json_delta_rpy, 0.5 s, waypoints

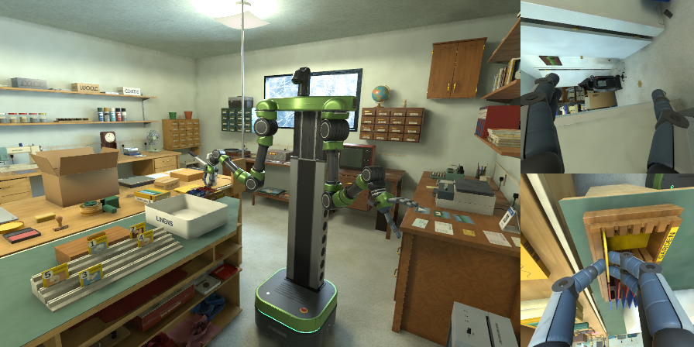R 184 -654 78, 27 9 -96, -7 100 7, 0, tips 0 -8 145, 12 7 146, -12 7 146. L 369 636 196, 55 78 -31, -18 -25 -95, 126, tips 0 75 145, 12 -74 147, -12 -74 147. Base. Camera 1480 767 587, -79 -58 -22, -59 80 1

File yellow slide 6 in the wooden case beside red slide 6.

{"right": {"position": {"x": 1.1, "y": 0.0, "z": -2.6}, "rotation": {"roll": 0.0, "pitch": 0.3, "yaw": 0.0}, "thumb": {"thumb_x": 0.0, "thumb_y": 6.2, "thumb_z": -2.7}, "index": {"index_x": 0.0, "index_y": -5.0, "index_z": -2.0}, "middle": {"middle_x": 0.0, "middle_y": -6.3, "middle_z": -2.9}}, "left": {"position": {"x": -0.3, "y": -0.2, "z": 0.2}, "rotation": {"roll": 0.0, "pitch": -0.1, "yaw": 0.0}}, "base": {"forward": 0.1, "left": 0.0, "turn_left": 0.0}}
